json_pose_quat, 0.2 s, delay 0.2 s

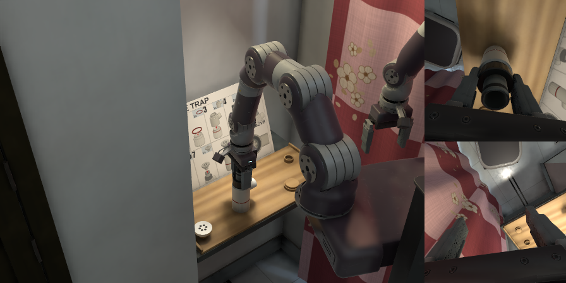R 271 -72 333, 0 0 -100, 0 100 0, 94. L 446 277 129, 1 0 -100, 97 25 1, 51. Base. Camera -700 585 1182, 78 -15 -61, -21 -98 -2
{"right": {"position": [0.271, -0.072, 0.333], "rotation": [0.000, 0.000, -1.000, 0.001], "gripper": 0.094}, "left": {"position": [0.446, 0.277, 0.129], "rotation": [0.003, 0.613, 0.790, 0.001], "gripper": 0.051}, "base": [0.000, 0.000, 0.000]}

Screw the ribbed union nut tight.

{"right": {"position": [0.272, -0.072, 0.332]}, "left": {"position": [0.447, 0.278, 0.128], "rotation": [0.004, 0.613, 0.790, 0.004], "gripper": 0.064}}
